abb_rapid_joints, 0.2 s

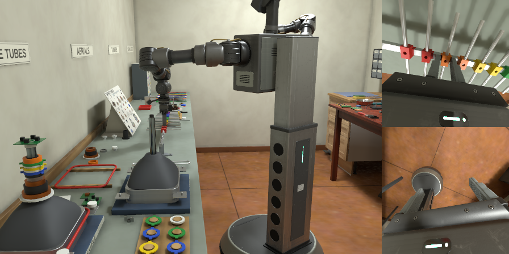R joints 135 53 -128 132 -73 19 156, 398 -358 313, 0 -1 -100, 11 -99 1, 110. L joints 87 51 -110 102 -69 -6 17, 481 377 91, 0 0 -100, 83 -55 0, 25. Torso joints 759. Base. Camera -1159 1313 516, 80 -55 -23, -57 -82 -2
T_ROB_R: MoveAbsJ [135.4,52.7,-127.8,131.8,-73.3,19.2,156.5], vmax, fine, tool0;
T_ROB_R: g_MoveTo 110.0;
T_ROB_L: MoveAbsJ [87.4,50.6,-109.6,101.8,-69.3,-6.0,17.0], vmax, fine, tool0;
T_ROB_L: g_MoveTo 24.7;
Set_torso [758.8];
Set_base [0.0,0.0,0.0];

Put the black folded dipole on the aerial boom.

T_ROB_R: MoveAbsJ [135.5,52.7,-127.8,131.8,-73.4,19.4,156.4], vmax, fine, tool0;
T_ROB_L: MoveAbsJ [88.8,50.6,-111.0,102.4,-68.9,-5.4,17.5], vmax, fine, tool0;
T_ROB_L: g_MoveTo 31.7;
Set_torso [757.4];
Set_base [-0.1,0.0,0.0];
